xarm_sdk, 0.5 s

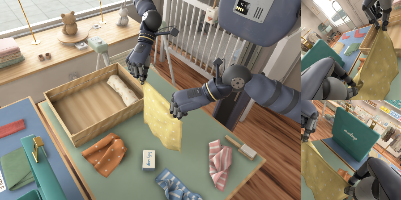R 495 -133 1084, 10 22 -97, 94 30 17, 0, tips 14 40 125, 17 51 126, 6 45 63, -10 43 56, -22 42 51. L 509 61 1078, 13 -11 -99, -75 64 -17, 0, tips 14 -38 125, 17 -51 126, 6 -45 63, -10 -43 56, -22 -42 51. Base. Camera 872 329 1604, -46 -51 -72, -76 65 3
right.set_servo_cartesian([495.5, -133.4, 1083.5, 170.1, -10.2, 109.7])
right.set_gripper_position(0)
right.move_thumb(14.4, 39.6, 125.3)
right.move_index(16.6, 51.4, 125.6)
right.move_middle(6.4, 45.0, 62.7)
right.move_ring(-10.4, 43.3, 56.1)
right.move_little(-22.0, 41.7, 51.1)
left.set_servo_cartesian([509.4, 61.3, 1077.6, -170.2, -0.1, -130.5])
left.set_gripper_position(0)
left.move_thumb(14.4, -37.8, 125.0)
left.move_index(16.6, -51.2, 125.5)
left.move_middle(6.4, -44.8, 63.0)
left.move_ring(-10.0, -43.4, 55.6)
left.move_little(-21.8, -41.8, 50.7)
base.move(0.0, 0.0, 0.0)

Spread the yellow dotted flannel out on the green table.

right.set_servo_cartesian([495.4, -133.6, 1083.6, 170.1, -10.2, 109.7])
right.set_gripper_position(3)
right.move_thumb(16.7, 60.2, 117.6)
right.move_index(20.0, 32.6, 118.1)
right.move_middle(6.5, 45.1, 62.6)
right.move_ring(-10.2, 43.3, 55.9)
right.move_little(-21.4, 40.9, 51.8)
left.set_servo_cartesian([509.4, 61.3, 1077.6, -170.2, 0.0, -130.5])
left.move_thumb(17.4, -57.3, 117.6)
left.move_index(20.4, -32.3, 117.8)
left.move_middle(6.4, -44.5, 63.1)
left.move_ring(-10.2, -43.7, 55.4)
left.move_little(-21.3, -41.3, 51.2)
base.move(-0.1, 0.0, 0.0)
